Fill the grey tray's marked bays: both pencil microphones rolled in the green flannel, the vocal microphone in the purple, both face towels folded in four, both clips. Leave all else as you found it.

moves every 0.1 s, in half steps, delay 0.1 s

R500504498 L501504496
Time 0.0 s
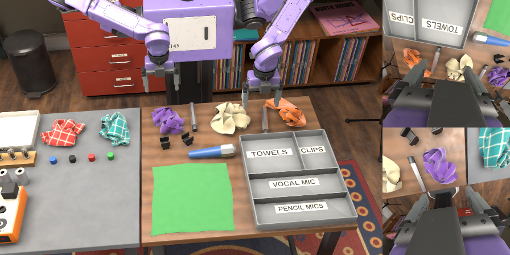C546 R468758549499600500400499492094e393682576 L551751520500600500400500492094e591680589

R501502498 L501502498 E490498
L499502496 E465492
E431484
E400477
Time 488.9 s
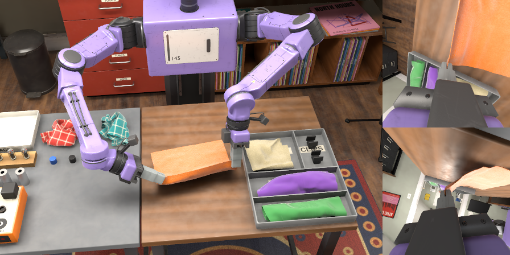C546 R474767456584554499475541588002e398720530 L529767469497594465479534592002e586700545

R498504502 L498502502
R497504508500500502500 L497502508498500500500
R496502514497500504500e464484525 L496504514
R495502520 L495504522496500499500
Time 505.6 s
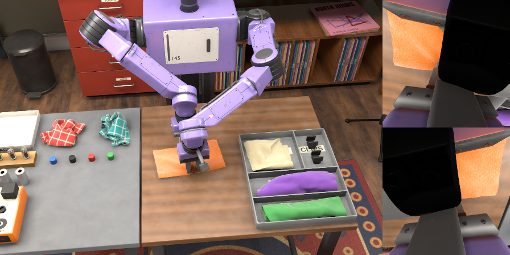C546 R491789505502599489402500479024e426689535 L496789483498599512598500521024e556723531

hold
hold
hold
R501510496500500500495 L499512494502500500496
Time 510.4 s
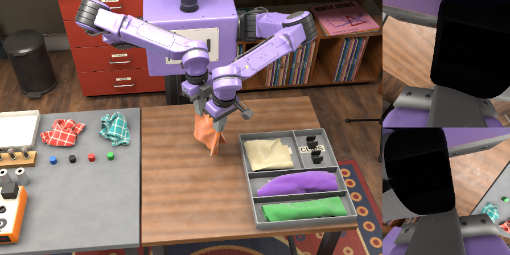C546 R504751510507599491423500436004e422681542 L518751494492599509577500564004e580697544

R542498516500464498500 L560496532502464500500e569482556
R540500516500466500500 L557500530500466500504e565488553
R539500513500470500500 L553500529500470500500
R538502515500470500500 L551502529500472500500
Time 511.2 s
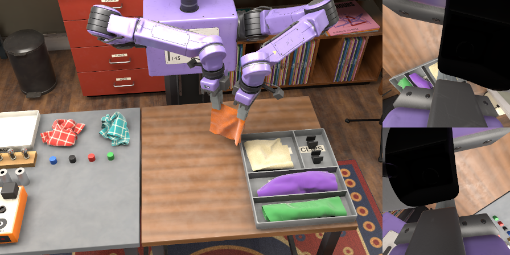C546 R517750516511599494452500412004e430684538 L536750506488599506547500588004e600694560

R546504516500470500500 L552504535500470498500
R546504516500470500500 L551504537500472500500
R546504516500472500500 L551504537502472500500
R546504516500472498500 L549504537502472500500e550522565
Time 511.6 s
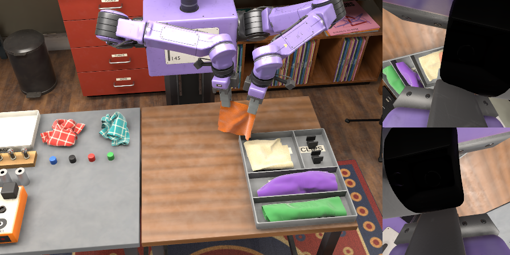C546 R525750520511599496468500405004e436687536 L545750512488599503532501595004e607695569

R546504516500472498500 L550504535502474500500
R544506516500474500500 L548504535502474500500
R544504516500474500500 L546504534502476500500
R542504516500476500500e534508503 L542506534500476498500
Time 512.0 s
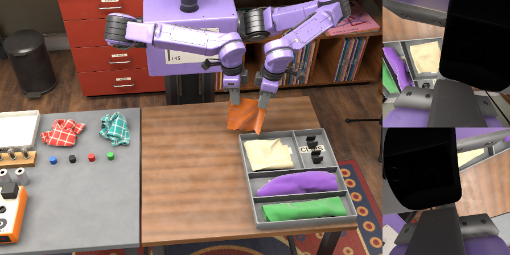C546 R532750522512599498482500402004e443689535 L553750518487599502518500598004e615699578

R539504513500478500500 L540504532500478498500
R537504511500480500500 L539504527500478498500
R533504511500480500500 L535504525502480500500
R531504510500482500500 L531504522502482500500
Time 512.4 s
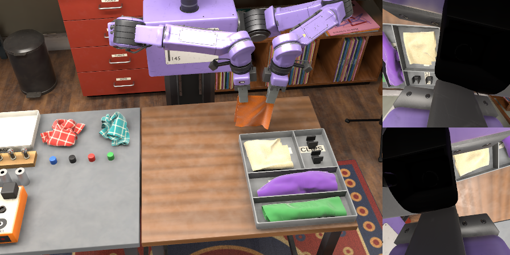C546 R539750525512599499497500400004e449692534 L561751525487599500503500600004e620704586

R527504510502484498500 L528504520502484500500
R523504507502488500500 L522504517500488498500e522544533
R520504505500490500500 L518504513500490498500
R514504502500492500500 L513504508500492500500
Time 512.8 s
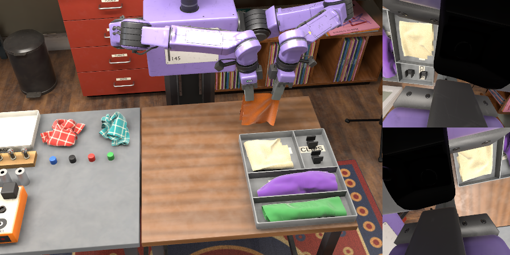C546 R544751527512599501506500400004e453694535 L565751529487599499494500600004e623709591

R510504501 L509504505502494500500
hold
R502502498500498500500
hold
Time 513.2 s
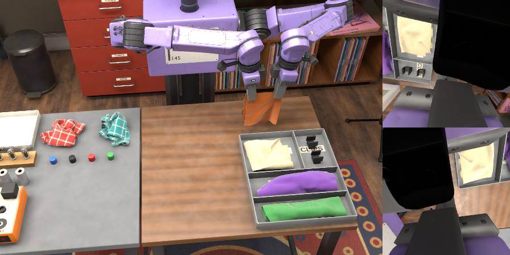C546 R545751528512599501508500400004e455694535 L567751530487599499491500600004e624712593

hold
hold
hold
hold
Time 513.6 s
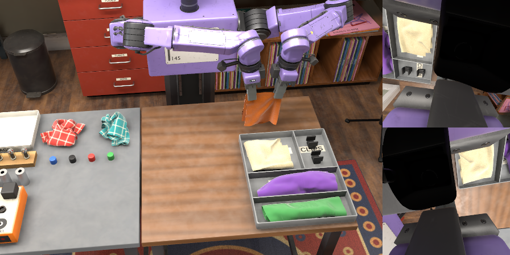C546 R545751528512599501509500400004e456694535 L567751530487599499491500600004e624712593

hold
hold
hold
hold
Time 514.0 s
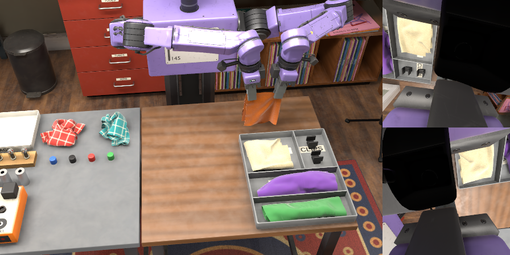C546 R545751528512599501509500400004e456694535 L567751530487599499491500600004e624712593

hold
hold
R501510496 L503510494
R503520496 L503520492
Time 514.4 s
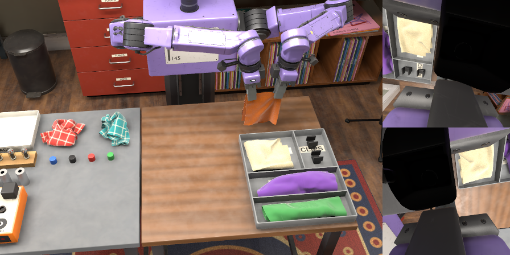C546 R545751528512599501509500400004e456694535 L567751530487599499491500600004e624712593

R505534493 L505532491498500500500
R507540491e503510496 L508540489
R506540489e503512494 L508540485
R504534484 L505534480500500498500
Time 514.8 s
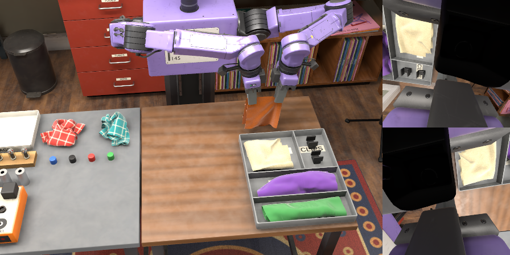C546 R546756527512599501509500400004e456696534 L568756529487599498491500600004e625714593

R503526474 L504526472
R503520464 L503520464
R504516456 L504516456
R504514452 L504514452
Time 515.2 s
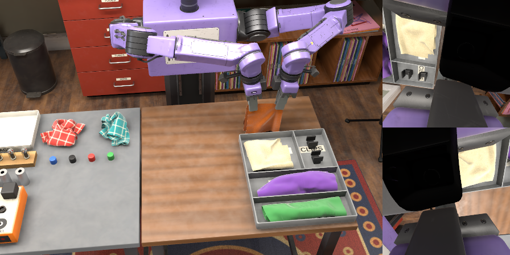C546 R547760524512599501509500400004e457700533 L569760526488599499491500600004e624713591

R505514450 L504514452
R502514452 L504514452
R502514454498500498500 L504514454
R502514456 L502514456
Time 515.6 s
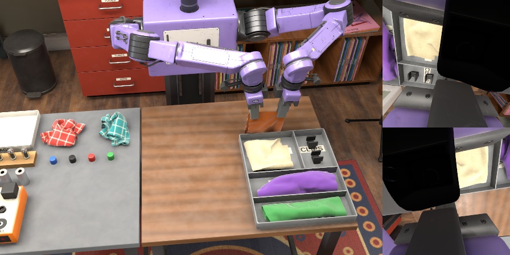C546 R547762516512599501509500400004e459703532 L569762518488599499491500600004e622710586

R504516456501500496500e497512494 L504514456500500498500
R504516456501500496500e497514494 L504514456
R504516454501500496500 L504516454
R504516456501500496500 L504518456499500496500
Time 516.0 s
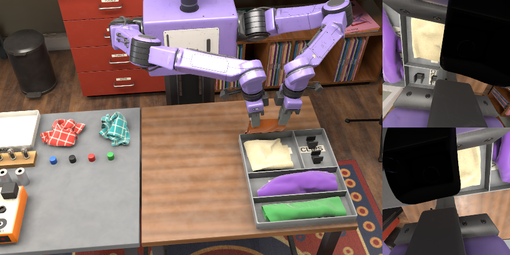C546 R548764509514599501509500400004e460706531 L570764511489599499492500600004e620707581

R504518456501500496500 L504520456
R504520458501500494500 L504520458
R504522456499500494500 L504522458501498496500e494502483
R504524456499500494500 L504524458
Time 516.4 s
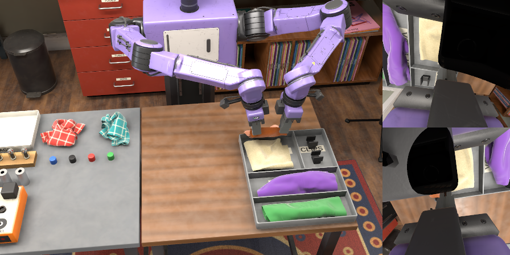C546 R549767503517599502509500400004e461710530 L570767504490600499492500600004e617706575

R504524458 L505526460501500496500
R503524460501500496500 L505526462501500496500
R505524462501500496500 L505524462
R505526462501500496500 L503524462499500496500
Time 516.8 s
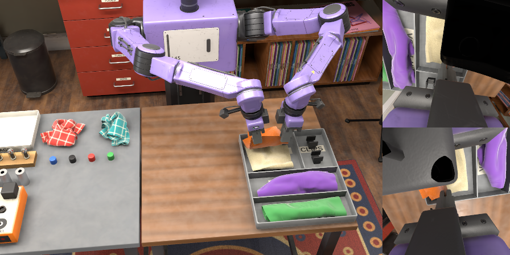C546 R549771496520598502509500400004e462714529 L571771498492600500492500600004e614706570

R505526460501500496500 L503526462
R503526460501500496500 L503526462499500496500
R503526460 L505528462501498496500
R505528460499500496500 L505526464
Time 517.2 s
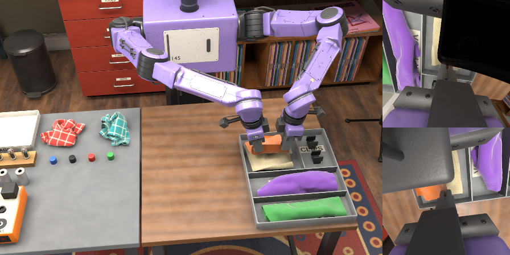C546 R549775491522598502509500400004e465719529 L571775492494600499492500600004e612707565

R505526462 L504526468501500496500
R505522466 L504522472
R506516473 L503518476
R505512478500500498500 L502514482500500498500
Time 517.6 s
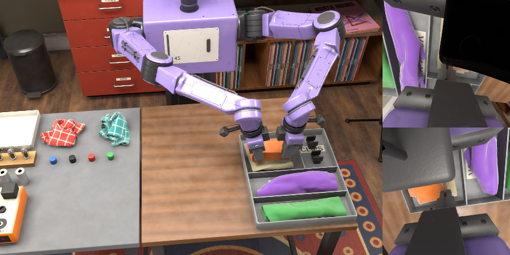C546 R550779486524597502509500400004e468723530 L572779487496600499492500600004e608708560

hold
hold
hold
hold
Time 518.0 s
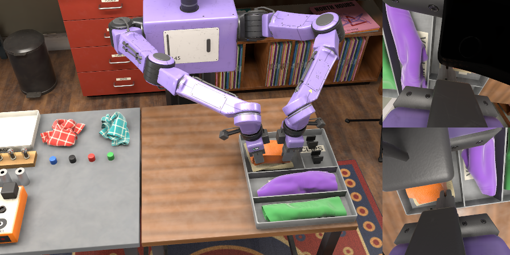C546 R550780484524597502509500400004e470725531 L572780486496600500492500600004e607708558

R503502492500500500514 L503502496500500500514
hold
hold
R505504495
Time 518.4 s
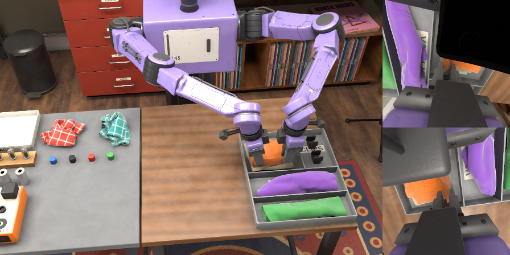C546 R550780484525597502509500400018e469725531 L572780486496600499492500600018e607708558

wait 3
R505502495
hold
hold
R506494485496500499500 L499496490496498497500
R505484478492500497500 L500486482492498497500
R505474475491500495500e479476489 L499476478490498499500
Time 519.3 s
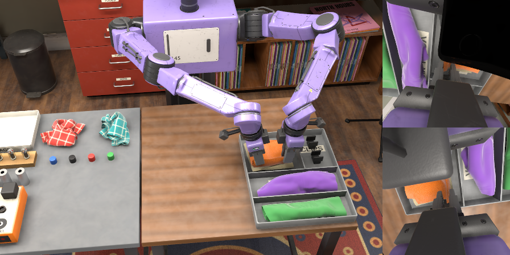C546 R550779484525597501509499400018e469724531 L572779485497600498491501600018e607708558

R503468478493500495500 L501470480492500499500
R502464482495500495500 L500464486494500499500
R500462488496500497500 L501462490496500499500
R497462492 L503462496
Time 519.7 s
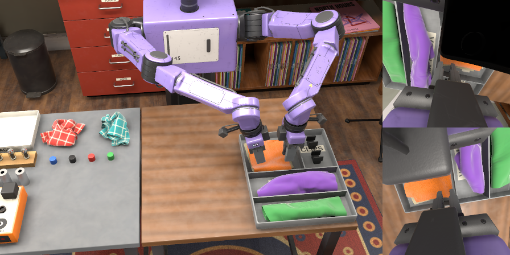C546 R550773481527596497509494401018e468722530 L572773483498600493491506599018e607706559

R494462497 L504462501e515488526
R494464499 L506464503
R492464503 L505466505
R489466505 L507468507
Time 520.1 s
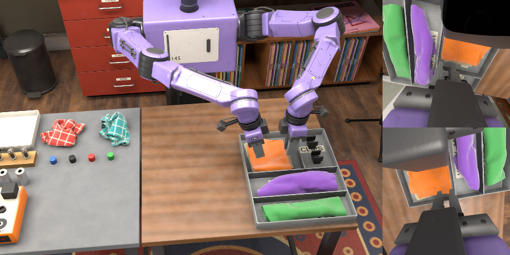C546 R549766482528596496509493401018e466718530 L573767483497600493491507599018e607704561

R489468509502500502500 L507468511502500500500
R486470510504500503500 L508470515504500501500
R486470512503500505500 L510472517
R486474514503500505500 L510474515504500501500
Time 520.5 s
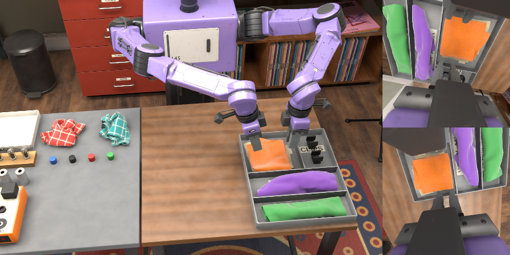C546 R547761483527596496508494401018e462714529 L574761486497600493491506599018e608702563

R486476512503500505500 L508478515504500501500
R490484511 L507484511
R493490505504500503500 L505490509504500501500
R496496499
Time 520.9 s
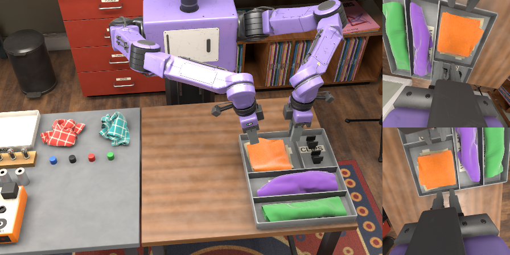C546 R544757487525597498509496400018e459710529 L575757489497600495491504599018e609701566

hold
R501500496
R503502496 L501502496
hold
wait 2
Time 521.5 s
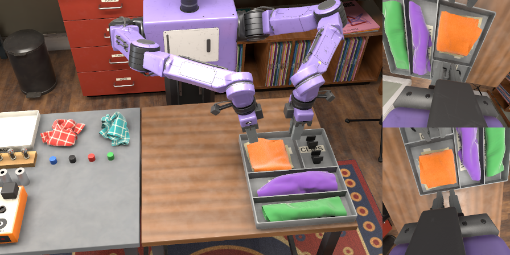C546 R543756487524597499509497400018e459710529 L576756490497600496491503600018e609700566

hold
R503502494
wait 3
R498502498 L500502498
R494500499500502500505e476486495 L502500502500498500505
R483498504502506502500 L505498509
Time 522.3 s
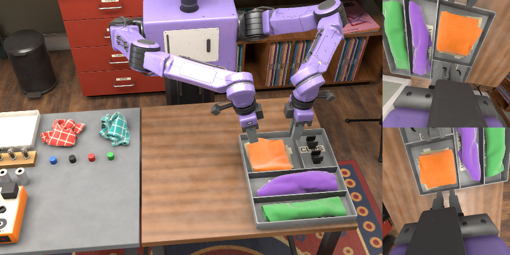C546 R543756487524597499509497400018e459710529 L576756490497600496491503600018e609700566

R475496509501508504509 L506496513500496498506
R462492513501510504500 L510492517502494498500
R455490520501510504506 L509490523502492498507
R444488523503512506500 L512488530502492500500
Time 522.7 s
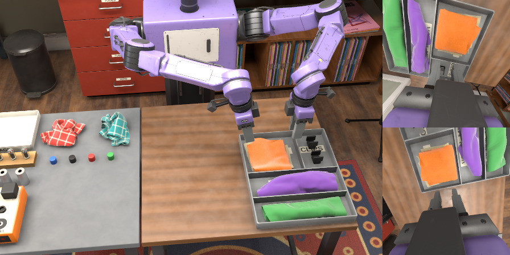C546 R540755488523597498505497400029e454708528 L576755491497600496489504599028e611700568

R438486526503514506508 L514486532502490500508
R433484529503516508500e424454508 L517484537502490500500
R427484533503518508509 L517484539502488498508
R423484534505520509500 L516482543502488498500
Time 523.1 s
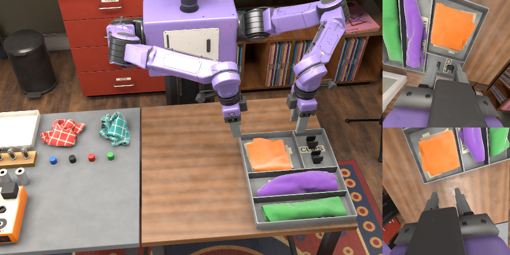C546 R529752493519598497497498400043e443701528 L579752498498600497484503599043e613700574

R419482535505520509509 L518482543502488498509e529512556
R418480537505520511500 L518482545502486498500e529516556
R416480539505520511508 L520482545502486498509
R416480537505520511500 L520482545504486499500
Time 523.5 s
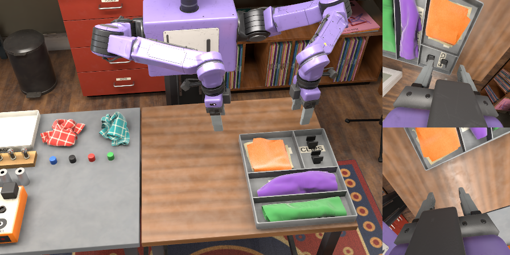C546 R516749500514599497485499401061e431695530 L582749506499600497476502597060e617701581

R416480537505520511508e426462536 L520480545504488501508
R419482535505520511500 L518482543504488499500e524526550
R420482536505520509507 L516482543502488498506e524536544
R425484532505518509500 L517484539502488498500e523538539
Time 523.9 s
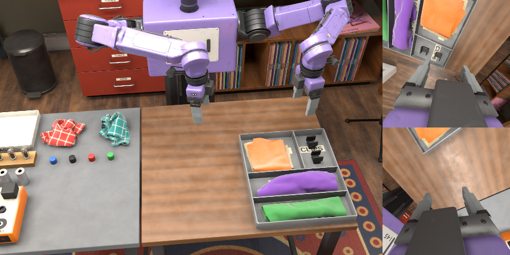C546 R502745506508600498474500404077e419690535 L585745514499600498469501595077e620703587

R431484531505516509505 L517484537502488500506e521540537
R438486528503514508500 L516486532502490500500e518536535
R444488525503514506504 L512490528502492498503e516534530
R451490520503512506500 L511492524502492498500e513528526
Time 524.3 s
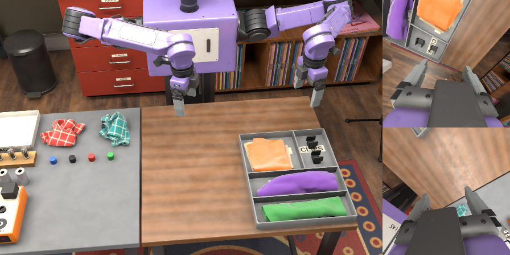C546 R491742512504600499465500406089e410687541 L588742520500600499463501593089e623709592

R459492517503510505500 L508492517e511524524
R470494510501506504500 L506496513502496500500e507520519
R481496507501504504500 L505498507502496500500e506518515
hold
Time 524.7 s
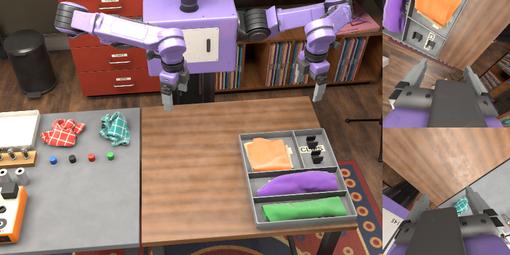C546 R482740516501600500458500409093e404685545 L590740525500600499459501591092e625712594

hold
hold
hold
hold
hold
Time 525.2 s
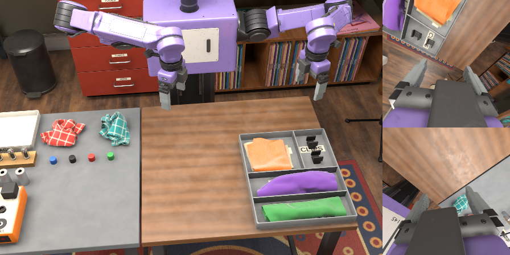C546 R481740516500600500457500409093e404685546 L590740526500600500458500591092e625713594

hold
R498502498
hold
hold
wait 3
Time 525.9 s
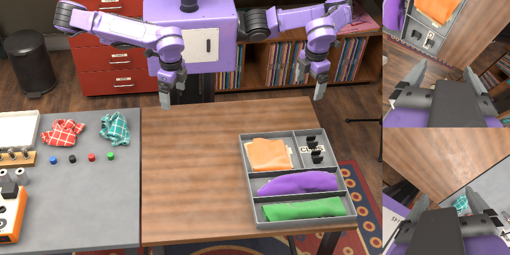C546 R481740516500600500458500409093e403685546 L590740526500600500458500591092e625713594

hold
hold
hold
hold
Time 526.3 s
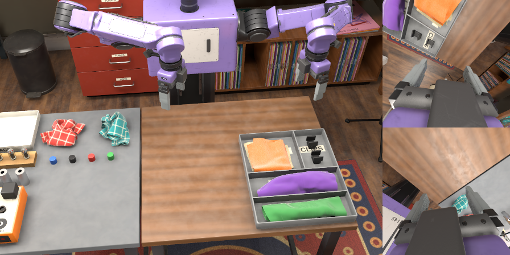C546 R481740516500600500458500409093e403685546 L590740526500600500458500591092e625713594

hold
